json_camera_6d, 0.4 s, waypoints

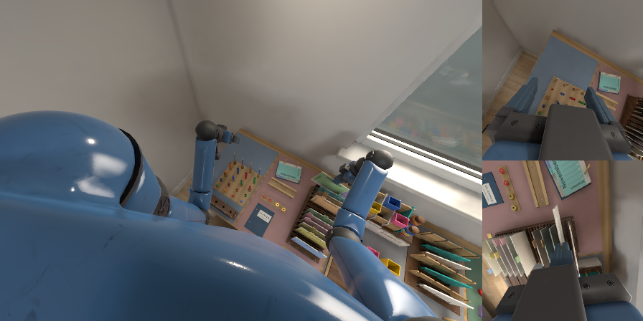R 454 97 766, -15 44 88, 58 -69 44, 2. L -65 -106 779, 24 -1 97, 95 22 -23, 94. Base. Camera 1695, 0 -52 -86
{"right": {"position": [0.454, 0.097, 0.766], "rotation": [-0.803, -0.576, 0.150, 0.576, -0.688, 0.442], "gripper": 0.002}, "left": {"position": [-0.065, -0.106, 0.779], "rotation": [0.210, -0.976, -0.065, 0.947, 0.219, -0.235], "gripper": 0.094}, "base": [0.000, 0.000, 0.000]}

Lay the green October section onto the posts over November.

{"right": {"position": [0.398, 0.036, 0.784], "rotation": [-0.392, -0.914, -0.105, 0.811, -0.398, 0.429], "gripper": 0.000}, "left": {"position": [-0.065, -0.106, 0.779], "rotation": [0.210, -0.976, -0.064, 0.947, 0.219, -0.235], "gripper": 0.094}, "base": [0.000, 0.000, 0.000]}
